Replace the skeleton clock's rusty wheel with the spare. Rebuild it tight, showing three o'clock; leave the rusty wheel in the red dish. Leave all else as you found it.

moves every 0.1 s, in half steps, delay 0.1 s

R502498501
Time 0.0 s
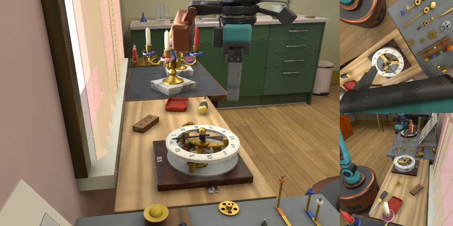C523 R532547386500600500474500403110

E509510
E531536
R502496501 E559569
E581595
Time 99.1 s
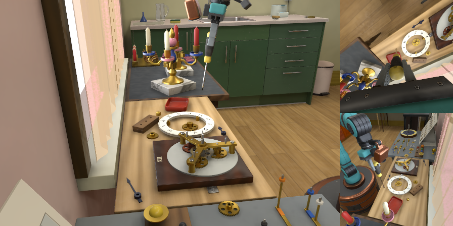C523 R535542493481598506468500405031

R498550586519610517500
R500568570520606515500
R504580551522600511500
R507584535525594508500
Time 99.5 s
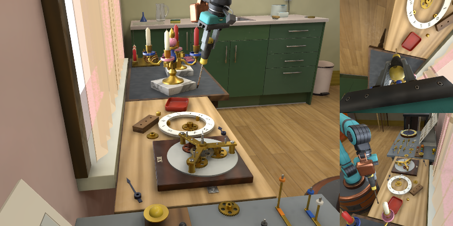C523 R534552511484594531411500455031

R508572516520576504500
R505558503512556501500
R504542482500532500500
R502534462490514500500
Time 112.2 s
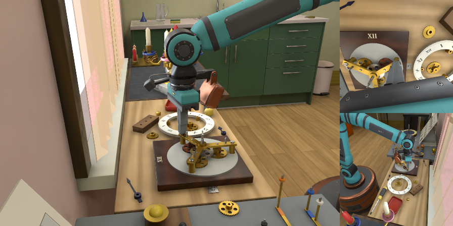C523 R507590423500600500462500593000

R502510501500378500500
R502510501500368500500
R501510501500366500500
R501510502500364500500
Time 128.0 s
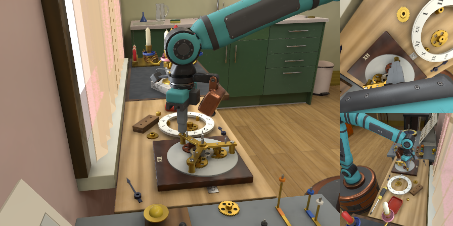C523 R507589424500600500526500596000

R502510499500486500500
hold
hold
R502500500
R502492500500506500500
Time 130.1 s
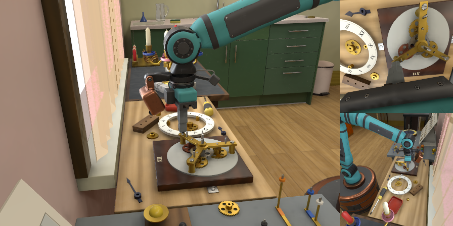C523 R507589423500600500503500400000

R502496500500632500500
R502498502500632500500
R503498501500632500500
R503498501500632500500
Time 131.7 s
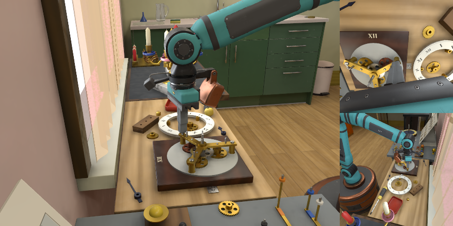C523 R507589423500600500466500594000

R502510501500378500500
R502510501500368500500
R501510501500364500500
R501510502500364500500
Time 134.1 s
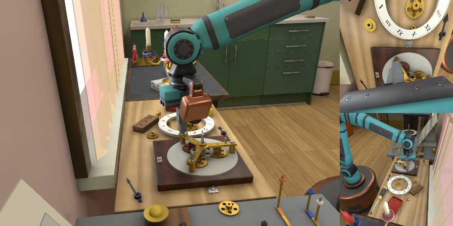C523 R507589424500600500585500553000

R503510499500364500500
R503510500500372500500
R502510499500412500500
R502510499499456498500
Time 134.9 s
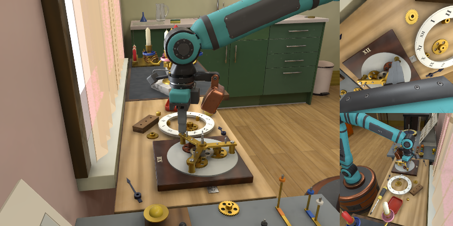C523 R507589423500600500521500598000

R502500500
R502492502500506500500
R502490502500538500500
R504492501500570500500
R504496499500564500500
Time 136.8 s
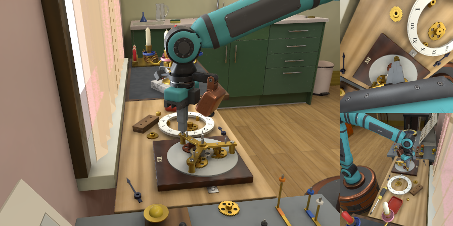C523 R507588424500600500553500585000

hold
R503506501
R501510502
R501510502
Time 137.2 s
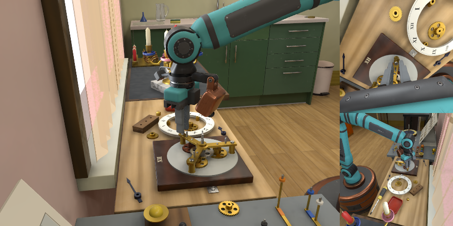C523 R507589424500600500554500584016

hold
hold
hold
R503498501500500500484
hold
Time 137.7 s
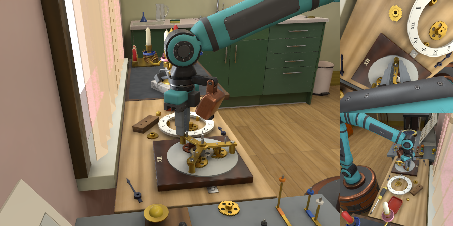C523 R507590424500600500554500584016

hold
hold
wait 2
R501486502
R501472502
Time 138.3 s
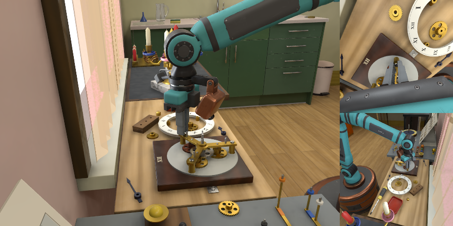C523 R507590424500600500554500584010

R503458501
R500454504500504500500
R490460525500524500500
R475468554500548500500
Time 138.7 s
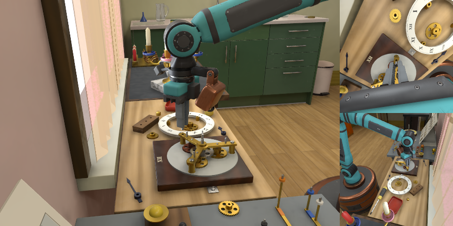C523 R507583425500600500557500582010

R459478585498576501500
R448488603500592500500
R442494615500602500500
R439498618502604501500
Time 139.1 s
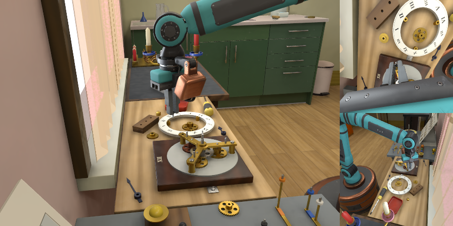C523 R498580441501600499591500542010

R441500618502606501500
R443502617502604501500
R448514607502598502500
R455530591500588502500
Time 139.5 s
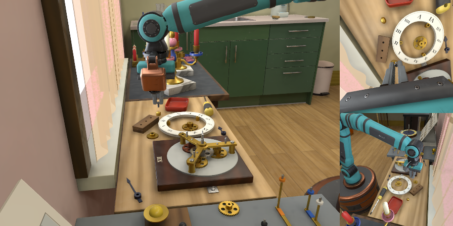C523 R487581462501600500598499479010

R469544564500574502500
R479550542500560500500
R490544521502542499500
R496534509501528502500
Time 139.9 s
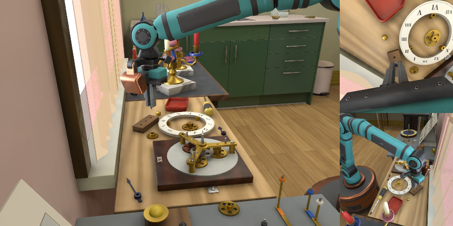C523 R482590471500600499581499442010

R501518502501516502500
hold
hold
hold
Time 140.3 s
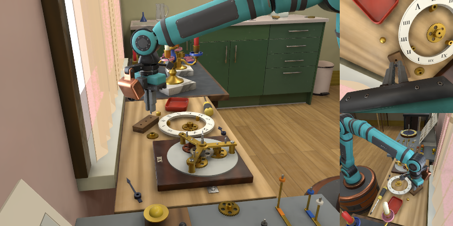C523 R482593472500600500577500436010

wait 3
R502498499
hold
hold
R501508502
R500518503
R500522503
R501518502
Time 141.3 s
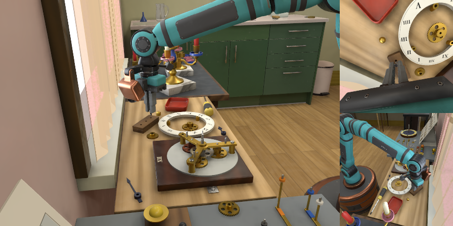C523 R482594472500600500577500436010

R503514500
R502512499
hold
hold
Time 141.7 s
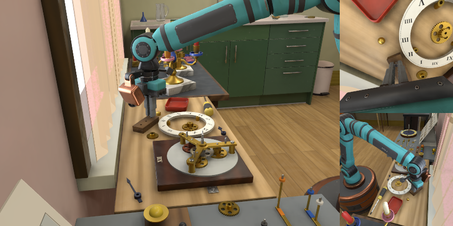C523 R482598472500600500577500436010

hold
R503500500500498500510
R503500500500498500507
hold
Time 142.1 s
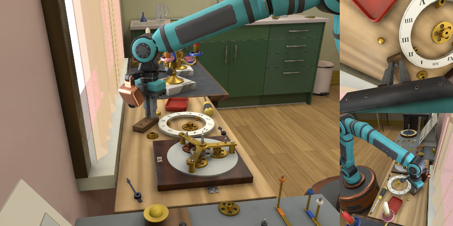C523 R482598472500600500578500437020

hold
hold
hold
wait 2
R500486500
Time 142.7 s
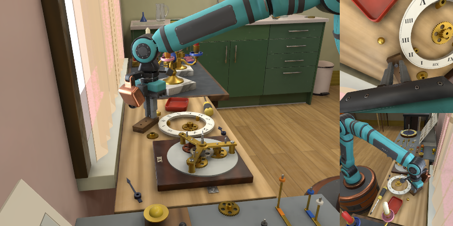C523 R482599472500600500578500437017

R502476499500502500500
R503456495500508500500
R507440484500518500484
R515434459500534500500
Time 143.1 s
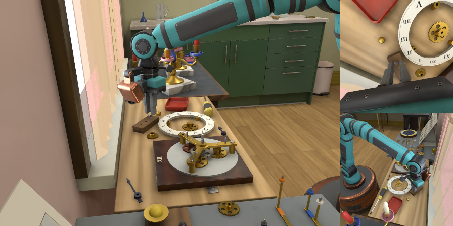C523 R482592471500600500575500434015

R525440432500550500500
R534456404500572500500
R540474387500590500500
R543488382500604500500
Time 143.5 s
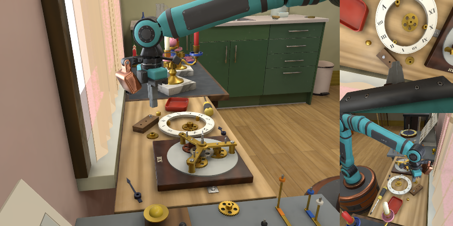C523 R487584456500600500543500410000

R543494385500610500500
R541496391499614502500
R539498397498614500500
R535498401498614500500
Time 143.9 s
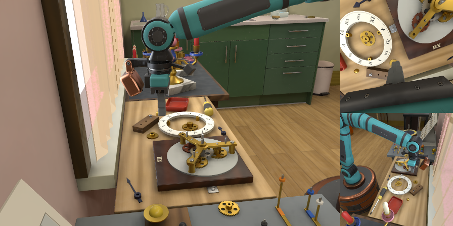C523 R494584436500600500475500403000

R534498407498614501500
R532498412500616500500
R534496416500616500500
R531496418500616500500
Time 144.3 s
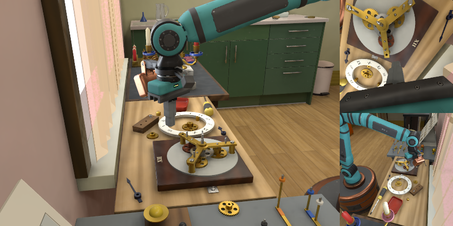C523 R500584420500600500418500443000

R528496420500614500500
R528498423498616499500
R529498423498618500500
R529498424498620500500
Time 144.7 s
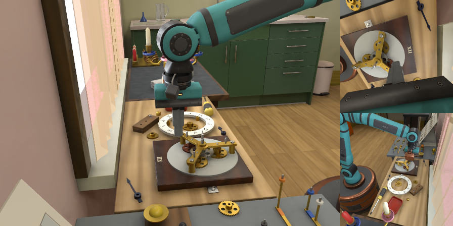C523 R505584405500600500401500512000

R529498426500620500500
R526506431500616500500
R524516439500608500500
R518524455497582500500
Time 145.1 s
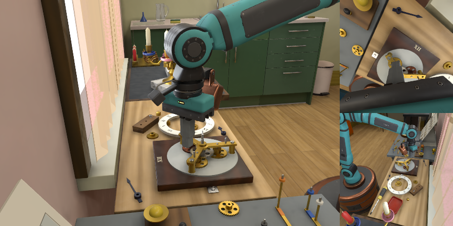C523 R510585392500600501434499575000

R510530477497546500500
R505528493
R502522501
R503514502
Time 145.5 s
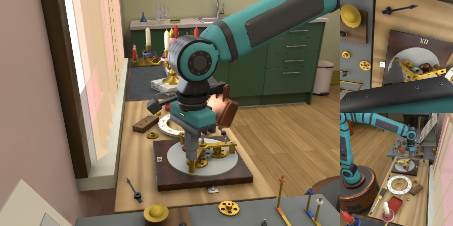C523 R511590389500600500450500587000

hold
R503510502501500498500
hold
hold
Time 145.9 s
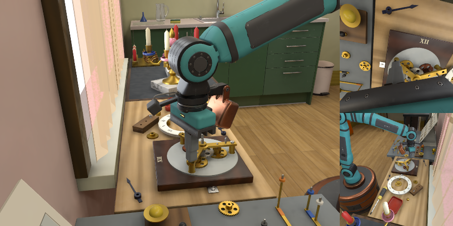C523 R511590389500600500450500587000

R503510502500454500500
R503510502500408500500
R503510502500374500500
R501510501500368500500
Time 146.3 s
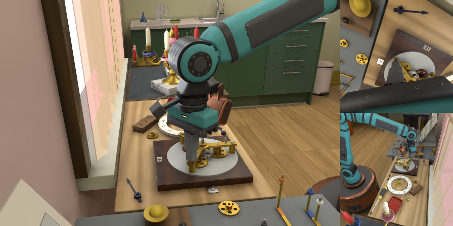C523 R511590389500600500425500566000

R503510500500366500500
R503510501500366500500
R500508502500366500500
R500508502500366502500
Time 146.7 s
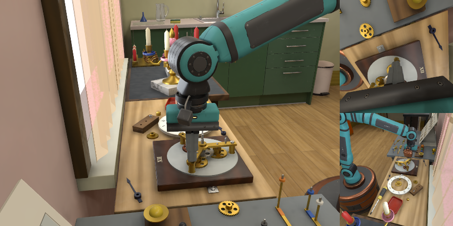C523 R511590389501600500402500480000

R500510502500366502500
R499510502501366503500
R499510502500366503500
R499510501499366501500
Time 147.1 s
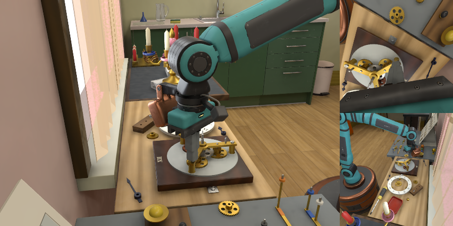C523 R511590389500600500448500415000

R498508501498366501500
R498508501498366501500
R498508500498366502500
R498508498500366502500
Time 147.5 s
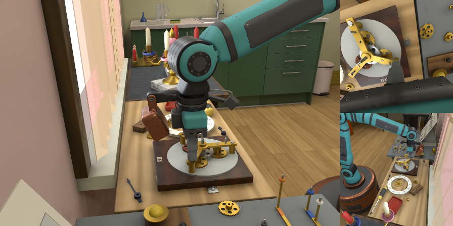C523 R511590389501600500517500402000

R499508498499366502500
R499510497499366502500
R500510497497364500500
R500510497498364501500
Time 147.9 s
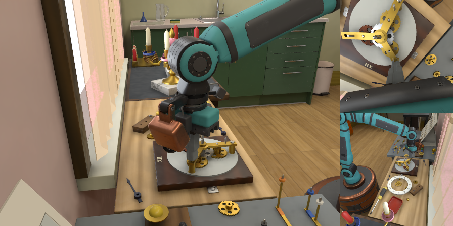C523 R511590390500600501589500455000

R501508497498366501500
R501508498498366501500
R502508498498366500500
R502508498498366500500
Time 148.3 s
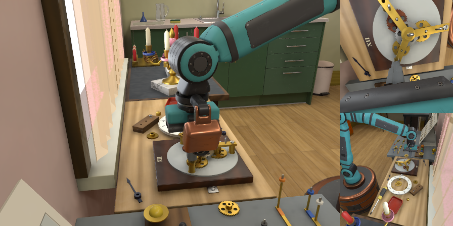C523 R511590390500600500594500535000

R503508499500366500500
R502508497501366498500
R503508497501366499500
R503508498499374498500
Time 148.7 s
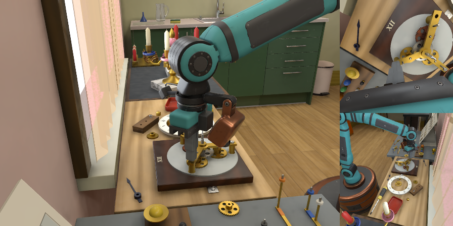C523 R511590389500600500548500588000

R504508498499412498500
R504508499500454500500
R504510500500486500500
hold
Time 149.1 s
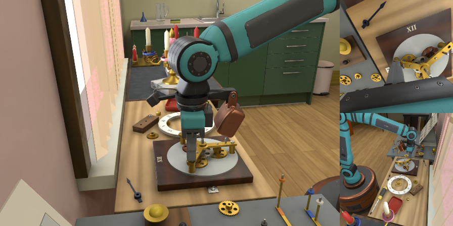C523 R511590389499600500500500600000

hold
R504500500
R504490500500506498500
R504490500498544500500
R502490500498588500500
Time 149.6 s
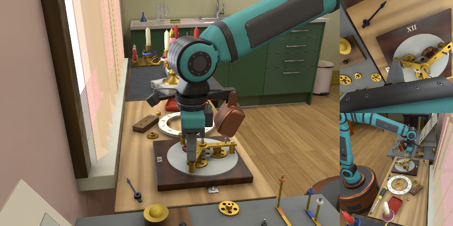C523 R511590389500600500503500600000

R502494502500620500500
R502496501500630500500
R503496501500632500500
R503496500498632501500
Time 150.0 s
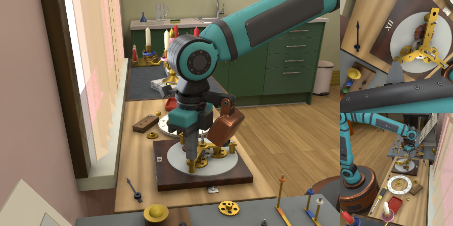C523 R511589389500600500575500566000

R501496501500632500500
R502498501500632500500
R501498503500632500500
R502496502500632502500
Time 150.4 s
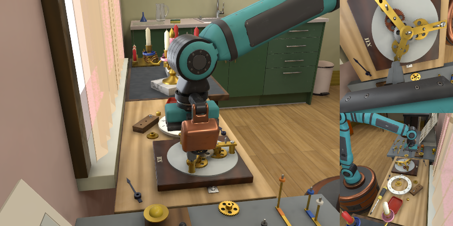C523 R511589389501600500600499490000

R502496502500632502500
R503496501500632500500
R503498501500632500500
R503498500500632500500
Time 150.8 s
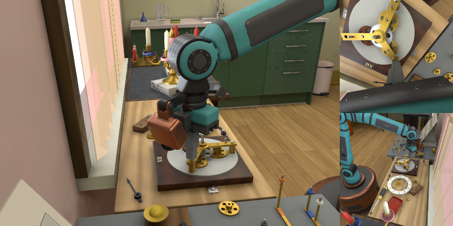C523 R511589389501600500560500420000

R503498500500632500500
R502498501500632500500
R501498502500632500500
R502496502502632502500
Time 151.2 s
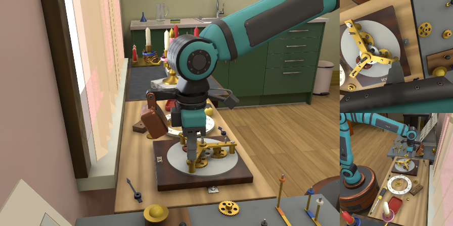C523 R511589389501600500493500400000

R502496502500632502500
R502496499500632500500
R503498501500632500500
R501498501500632500500
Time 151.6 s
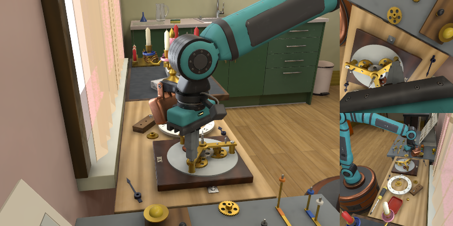C523 R511589389500600500416500446000

R502498501500632500500
R502498501500632500500
R502498500500632498500
R502498500500632498500
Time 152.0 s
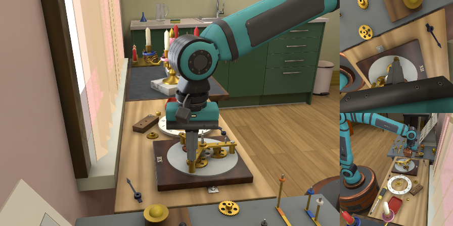C523 R511589389500600500403500525000

R502496501500632500500
R503498501500624500500
R501504502500586500500
R502512501500536500500
